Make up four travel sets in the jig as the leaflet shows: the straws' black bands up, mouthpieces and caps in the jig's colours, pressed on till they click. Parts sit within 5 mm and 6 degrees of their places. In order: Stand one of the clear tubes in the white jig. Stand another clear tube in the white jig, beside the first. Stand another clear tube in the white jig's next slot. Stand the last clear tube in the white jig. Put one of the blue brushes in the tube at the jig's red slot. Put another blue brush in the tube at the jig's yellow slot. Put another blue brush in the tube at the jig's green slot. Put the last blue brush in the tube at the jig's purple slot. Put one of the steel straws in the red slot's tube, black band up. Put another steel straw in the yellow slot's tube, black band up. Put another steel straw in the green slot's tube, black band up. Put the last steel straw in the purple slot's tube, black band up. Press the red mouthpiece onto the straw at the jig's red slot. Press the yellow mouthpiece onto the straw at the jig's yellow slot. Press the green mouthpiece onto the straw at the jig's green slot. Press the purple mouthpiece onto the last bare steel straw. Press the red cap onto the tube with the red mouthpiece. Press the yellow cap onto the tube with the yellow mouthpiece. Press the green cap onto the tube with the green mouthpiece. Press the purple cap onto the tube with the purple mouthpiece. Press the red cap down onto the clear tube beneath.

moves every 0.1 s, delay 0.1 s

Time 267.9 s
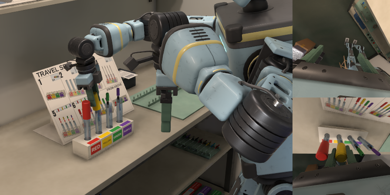C523 R460658596516599506528489596029e513598638 L519613470500600500506500600110e555584407

R503500501499500502500
R502500501498500504500
R501501501497500506500
R501501501497500507500
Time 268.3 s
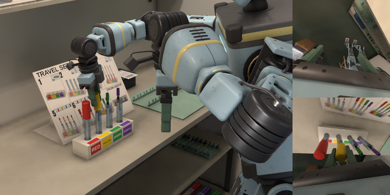C523 R461658596512599504528492596029e515598643 L519613470500600500506500600110e555584407

R501501501498500506500
R500501500498500506500
R500501499497500505500
R500501500498501504500
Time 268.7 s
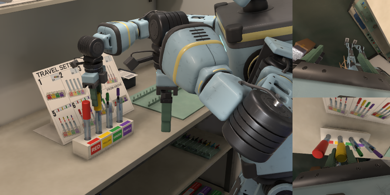C523 R461659596502600501528499596029e517599648 L519613470500600500506500600110e555584407

R500501500
R500501500500500501500
hold
hold
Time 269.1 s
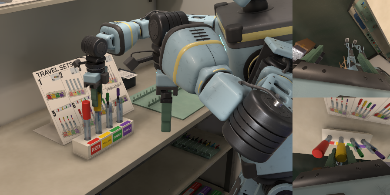C523 R461659596499600499529501596029e518599649 L519613470500600500506500600110e555584407

hold
R500504500
R500507500
R500510500
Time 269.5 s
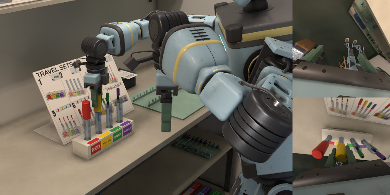C523 R461661596499600499529501596029e518600649 L519613470500600500506500600110e555584407

R500511500
R501512501
R501515501
hold
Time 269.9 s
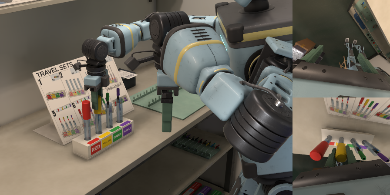C523 R461662596499600499529501596029e518600649 L519613470500600500506500600110e555584407

hold
hold
R501512501
hold
hold
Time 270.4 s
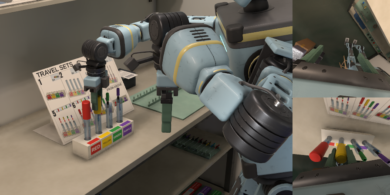C523 R461663596498600500529501596029e518601649 L519613470500600500506500600110e555584407

hold
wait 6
R501508501
R501504501
R501501501
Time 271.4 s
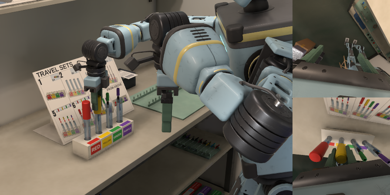C523 R461663596498600499529501596029e518601649 L519613470500600500506500600110e555584407

R501498501
R501495500
R500493500e499493500
hold
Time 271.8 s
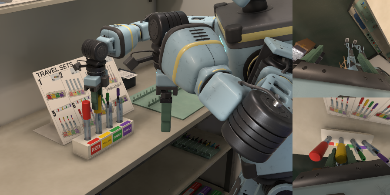C523 R461661596499600499529501596029e518599649 L519613470500600500506500600110e555584407

hold
hold
hold
hold
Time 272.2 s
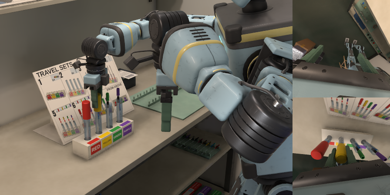C523 R461660597499600499529501596029e518599649 L519613470500600500506500600110e555584407

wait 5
R501503500
R501505501
R500506501
R500505501500500500514
